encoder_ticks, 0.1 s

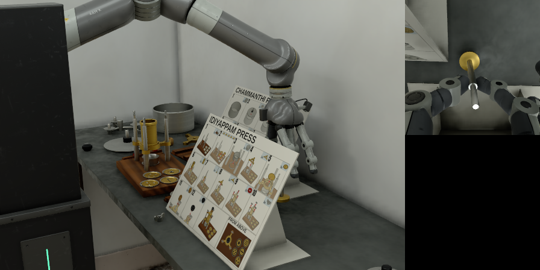R joints 84 65 -46 72 26 70 26, -179 -643 931, -5 -1 -100, -100 -1 5, 5, tips 0 -16 175, 30 95 176, 0 13 177, -30 96 175. Torso joints 844. Base. Camera -1373 180 1437, 86 -42 -29, -45 -90 -3
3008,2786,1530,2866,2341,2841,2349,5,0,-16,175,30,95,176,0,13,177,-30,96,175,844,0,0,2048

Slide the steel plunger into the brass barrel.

2992,2748,1499,2870,2311,2895,2335,0,0,2,167,30,94,176,0,-13,164,-30,95,176,844,0,0,2048
